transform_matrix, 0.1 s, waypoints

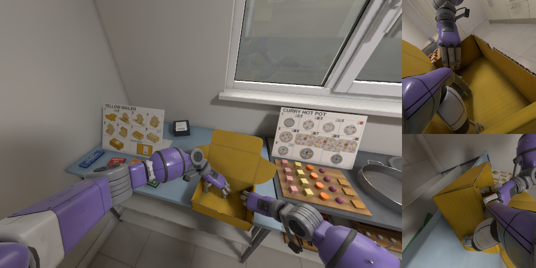R 467 -132 812, 58 -8 -81, 12 99 -2, 8, tips 16 47 123, 21 69 124, 5 70 124, -12 70 121. L 480 35 797, 1 -3 -100, 9 100 -2, 64, tips 18 -5 124, 21 -84 126, 4 -85 125, -12 -86 122. Base. Camera 137 20 1396, 78 19 -60, 24 -97 0
right matrix: -0.806 0.120 0.580 0.467 0.088 0.993 -0.083 -0.132 -0.585 -0.016 -0.811 0.812; gripper: 0.008; thumb: 0.016 0.047 0.123; index: 0.021 0.069 0.124; middle: 0.005 0.070 0.124; ring: -0.012 0.070 0.121
left matrix: -0.996 0.094 0.008 0.480 0.094 0.995 -0.026 0.035 -0.011 -0.025 -1.000 0.797; gripper: 0.064; thumb: 0.018 -0.005 0.124; index: 0.021 -0.084 0.126; middle: 0.004 -0.085 0.125; ring: -0.012 -0.086 0.122
base: 0.000 0.000 0.000

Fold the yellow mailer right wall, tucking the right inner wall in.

right matrix: -0.803 0.117 0.584 0.468 0.096 0.993 -0.067 -0.124 -0.588 0.003 -0.809 0.819; gripper: 0.000; thumb: 0.018 0.073 0.110; index: 0.021 0.060 0.121; middle: 0.005 0.067 0.123
left matrix: -0.995 0.097 0.007 0.477 0.097 0.995 -0.019 0.037 -0.009 -0.018 -1.000 0.784; gripper: 0.061; thumb: 0.015 -0.009 0.124; middle: 0.004 -0.085 0.126
base: 0.000 0.000 0.001
